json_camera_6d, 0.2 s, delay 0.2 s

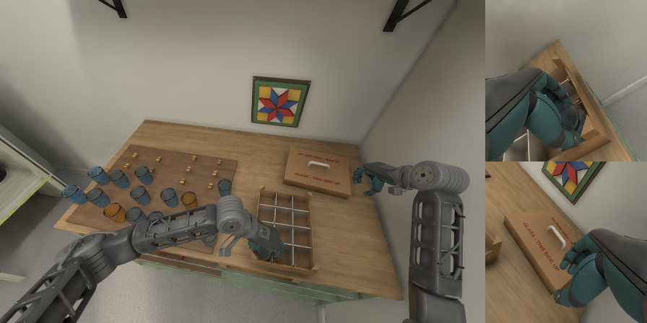R 413 87 631, 0 64 77, -17 -75 63, 34, tips 15 22 124, 23 71 125, 6 71 125, -10 41 67. L 69 283 589, 0 64 77, -99 -13 11, 45, tips 16 -15 124, 24 -74 125, 6 -76 125, -10 -42 56. Base. Camera 1574, 0 -64 -76
{"right": {"position": [0.413, 0.087, 0.631], "rotation": [-0.986, 0.131, -0.107, -0.169, -0.754, 0.635], "gripper": 0.034, "thumb": [0.015, 0.022, 0.124], "index": [0.023, 0.071, 0.125], "middle": [0.006, 0.071, 0.125], "ring": [-0.010, 0.041, 0.067]}, "left": {"position": [0.069, 0.283, 0.589], "rotation": [-0.172, 0.755, -0.633, -0.985, -0.133, 0.109], "gripper": 0.045, "thumb": [0.016, -0.015, 0.124], "index": [0.024, -0.074, 0.125], "middle": [0.006, -0.076, 0.125], "ring": [-0.010, -0.042, 0.056]}, "base": [0.000, 0.000, 0.000]}

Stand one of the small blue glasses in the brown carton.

{"right": {"position": [0.413, 0.086, 0.631], "rotation": [-0.986, 0.131, -0.107, -0.169, -0.754, 0.635], "gripper": 0.034, "thumb": [0.015, 0.022, 0.124], "index": [0.023, 0.071, 0.125], "middle": [0.006, 0.071, 0.125], "ring": [-0.010, 0.041, 0.067]}, "left": {"position": [0.069, 0.285, 0.590], "rotation": [-0.172, 0.755, -0.633, -0.985, -0.133, 0.109], "gripper": 0.055, "thumb": [0.016, -0.009, 0.125], "index": [0.024, -0.079, 0.126], "middle": [0.006, -0.082, 0.126], "ring": [-0.010, -0.041, 0.056]}, "base": [0.000, 0.000, 0.000]}
